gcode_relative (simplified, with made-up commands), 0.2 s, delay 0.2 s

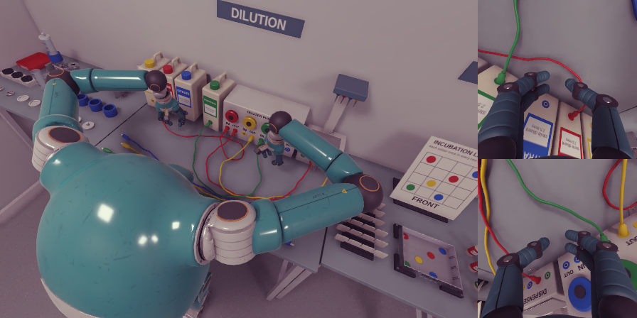R 469 -218 94, 23 2 -97, 53 84 14, 24, tips 0 -21 146, 12 20 147, -12 19 147. L 463 225 94, 23 -2 -97, -49 86 -13, 24, tips 0 21 145, 12 -20 147, -12 -20 147. Base. Camera -150 -293 784, 61 20 -76, 41 -91 8

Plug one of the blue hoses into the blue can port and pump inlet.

T1 G91 G1 X-19.4 Y-25.5 Z0.1 A-0.3 B1.1 C-9.1 S23.5
T2 G91 G1 X-17.6 Y31.7 Z-0.3 A-0.5 B1.1 C9.9 S23.8
